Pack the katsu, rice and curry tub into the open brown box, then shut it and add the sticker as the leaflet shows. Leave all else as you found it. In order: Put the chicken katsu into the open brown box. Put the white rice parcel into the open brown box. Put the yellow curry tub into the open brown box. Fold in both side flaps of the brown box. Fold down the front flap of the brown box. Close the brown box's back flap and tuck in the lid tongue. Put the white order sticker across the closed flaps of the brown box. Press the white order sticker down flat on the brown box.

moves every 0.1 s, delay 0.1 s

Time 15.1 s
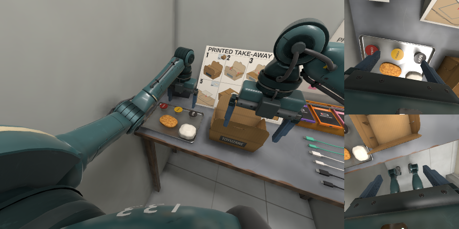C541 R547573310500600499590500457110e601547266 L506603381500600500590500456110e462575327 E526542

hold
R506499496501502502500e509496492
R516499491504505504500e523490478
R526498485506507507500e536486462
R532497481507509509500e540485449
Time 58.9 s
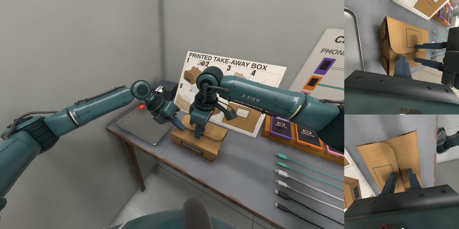C540 R521601335500600500448500414033e585552296 L507599343568573492555443439000e407569306 E508540

hold
R500502500
R500504500
R500506500
R500506500
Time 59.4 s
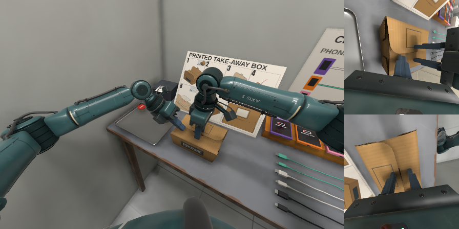C540 R521601335500600500449500414033e585552296 L507599343568573492555443439000e407569306 E508540

R500505500
hold
hold
hold
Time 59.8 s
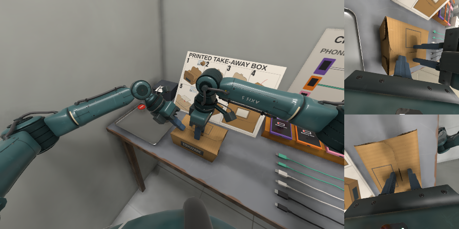C540 R521602335500600500448500414033e585552296 L507600343568573493555443439000e407569306 E508540

hold
R500499500 L500495500500500500532
R500493500500498501500 L499489500500499500500
R501487500500492501500 L495482502499493498500
R502484500501486501500 L491478504498487496500
R505485501501483501500 L487479508497484496500
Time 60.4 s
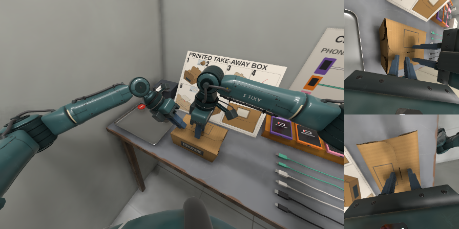C540 R521599335500600500453500412033e585551296 L506596343569573495557442442019e406568306 E508540

R509488502501481501500 L486482513497483496500
R513491504501480501500 L487487518496482495500
R516494504502480501500 L487492523496481495500
R518495504502481500500 L487498527496482495500
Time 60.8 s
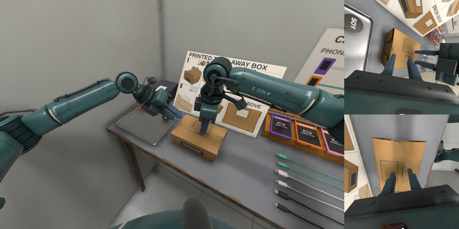C540 R525594336498600501478501402033e589548294 L500588348573568509565436460032e399566303 E508540

R519496504502481500500 L488500530497482495500
R519497505501480501500 L487501531497482495500
R519497505501480501500 L487501531497481495500
R519497505501481501500 L487501531497481495500
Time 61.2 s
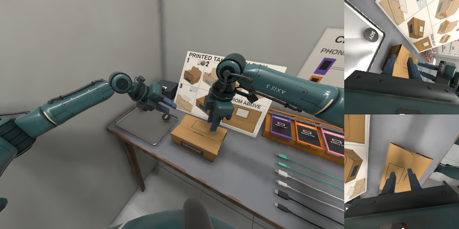C540 R532592338496600503507503400033e594548291 L495587360573563525568429481032e397566301 E508540

R518497504501482501500 L487501531497482495500
R512499503501488500500 L487501532497482495500e501498502
R505500501501494500500 L488501531497482495500
L487500531497482495500
